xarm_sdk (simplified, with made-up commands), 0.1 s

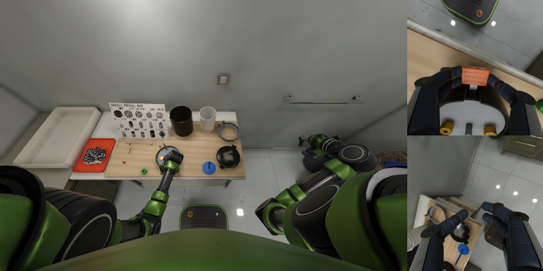R 404 -498 1216, 31 -15 -94, -87 -45 -22, 24, tips 0 -21 145, 12 20 146, -12 20 146. L 384 222 890, 5 -2 -100, -33 94 -3, 41, tips 0 29 145, 12 -29 146, -12 -30 146. Base. Head 0 58. Camera 102 -1 1822, 53 0 -85, 0 -100 0
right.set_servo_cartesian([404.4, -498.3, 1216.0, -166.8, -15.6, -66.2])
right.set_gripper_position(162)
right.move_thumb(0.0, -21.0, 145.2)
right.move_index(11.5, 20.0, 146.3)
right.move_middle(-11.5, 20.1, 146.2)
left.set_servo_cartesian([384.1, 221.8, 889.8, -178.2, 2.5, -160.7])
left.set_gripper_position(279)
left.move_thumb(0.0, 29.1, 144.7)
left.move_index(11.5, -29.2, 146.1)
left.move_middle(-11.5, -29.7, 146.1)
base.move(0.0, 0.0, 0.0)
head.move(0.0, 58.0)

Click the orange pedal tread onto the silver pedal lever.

right.set_servo_cartesian([404.0, -498.5, 1215.8, -166.8, -15.7, -66.2])
right.set_gripper_position(166)
right.move_thumb(0.0, -21.2, 145.0)
right.move_index(11.5, 20.4, 146.2)
right.move_middle(-11.5, 19.9, 146.2)
left.set_servo_cartesian([384.0, 221.2, 891.4, -178.2, 1.7, -160.7])
left.set_gripper_position(180)
left.move_thumb(0.0, 0.4, 134.4)
left.move_index(11.5, -2.2, 137.2)
left.move_middle(-11.5, -4.4, 137.5)
